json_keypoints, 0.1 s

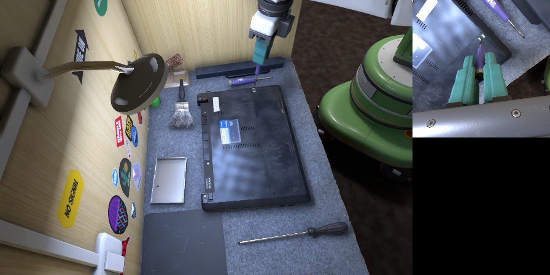R 648 -314 903, 7 -10 -99, -99 -16 -5, 13. Camera 1089 -46 1353, -34 -42 -84, -65 75 -11
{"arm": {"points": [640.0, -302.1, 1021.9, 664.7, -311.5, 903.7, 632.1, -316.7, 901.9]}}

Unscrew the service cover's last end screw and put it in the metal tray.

{"arm": {"points": [640.0, -301.1, 1016.6, 659.5, -309.9, 897.9, 636.7, -316.5, 897.0]}}
